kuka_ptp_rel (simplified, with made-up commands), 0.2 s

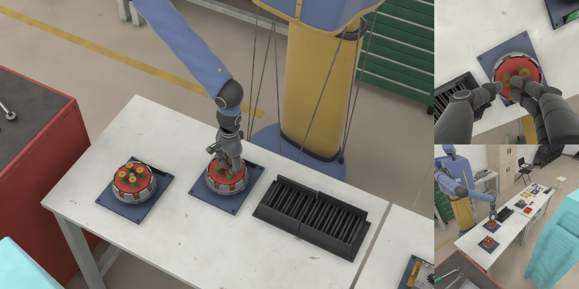R joints 95 2 -123 99 -57 0 -65, 642 131 138, -1 0 -100, -34 -94 0, 14, tips 0 -19 177, 15 17 178, -15 17 178. Torso joints 899. Base. Camera 1534 888 1749, -46 -42 -79, -65 76 -3

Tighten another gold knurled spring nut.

PTP_REL {A1 0.47, A2 -0.52, A3 -1.19, A4 -0.45, A5 1.42, A6 0.58, A7 -7.47}
GRIP(14.3)
